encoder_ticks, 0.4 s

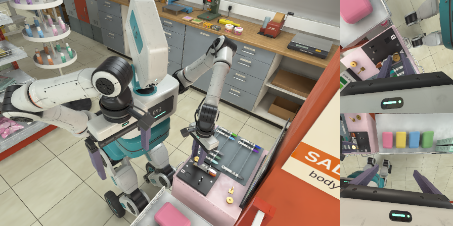R joints -9 143 46 82 -36 115 -148, 337 -284 307, 0 0 -100, 0 -100 0, 128. L joints 146 9 -127 105 -36 64 140, 372 34 48, 0 0 -100, -98 22 0, 33. Torso joints 214. Base. Camera 645 -452 785, -51 54 -67, 69 72 6
1943,3677,2567,2979,1643,3354,365,128,3706,2155,599,3239,1641,2779,3639,33,214,0,0,2048

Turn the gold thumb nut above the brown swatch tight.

1943,3677,2567,2979,1643,3354,365,128,3704,2156,602,3239,1637,2781,3631,0,214,0,0,2048
